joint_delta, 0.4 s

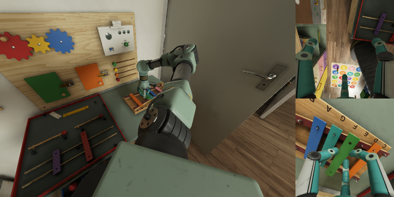R joints 44 106 -71 92 123 -76 -44, 236 -669 69, 0 0 -100, 62 78 0, 28, tips 0 -27 146, 15 12 144, -15 13 144. L joints 113 19 -103 70 -105 113 -78, 578 116 275, 0 0 -100, 0 -100 0, 142, tips 0 82 147, 71 -41 147, -71 -41 147. Torso joints 235. Base. Head -75 41. Camera 47 -84 578, 20 -72 -66, -96 -27 0

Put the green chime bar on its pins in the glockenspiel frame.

R504503480508482538490485t500511496i497493498m503493498 B500500500 E501500
